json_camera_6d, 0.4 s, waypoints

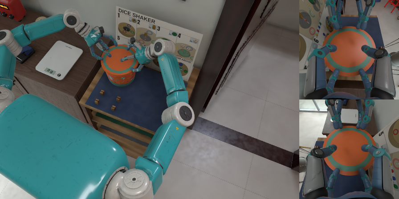R -88 -188 1192, -69 9 72, 70 -19 69, 79, tips 0 -47 123, 46 0 123, 0 46 123, -45 0 123. L -195 -227 1208, 64 56 53, 24 51 -82, 79, tips 0 47 123, 47 0 123, 0 -46 123, -46 0 123. Camera 1150, 3 -47 -88
{"right": {"position": [-0.088, -0.188, 1.192], "rotation": [-0.200, -0.977, -0.071, 0.697, -0.193, 0.691], "gripper": 0.079, "thumb": [0.000, -0.047, 0.123], "index": [0.046, 0.000, 0.123], "middle": [0.000, 0.046, 0.123], "ring": [-0.045, 0.000, 0.123]}, "left": {"position": [-0.195, -0.227, 1.208], "rotation": [0.735, -0.650, -0.193, 0.237, 0.513, -0.825], "gripper": 0.079, "thumb": [0.000, 0.047, 0.123], "index": [0.047, 0.000, 0.123], "middle": [0.000, -0.046, 0.123], "ring": [-0.046, 0.000, 0.123]}}

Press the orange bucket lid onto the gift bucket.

{"right": {"position": [-0.088, -0.187, 1.195], "rotation": [-0.199, -0.978, -0.066, 0.698, -0.189, 0.691], "gripper": 0.081, "thumb": [0.000, -0.047, 0.123], "index": [0.047, 0.000, 0.123], "middle": [0.000, 0.047, 0.123], "ring": [-0.049, 0.000, 0.124]}, "left": {"position": [-0.196, -0.227, 1.210], "rotation": [0.736, -0.650, -0.191, 0.238, 0.512, -0.825], "gripper": 0.081, "thumb": [0.000, 0.047, 0.123], "index": [0.047, 0.000, 0.124], "middle": [0.000, -0.048, 0.124], "ring": [-0.047, 0.000, 0.123]}}
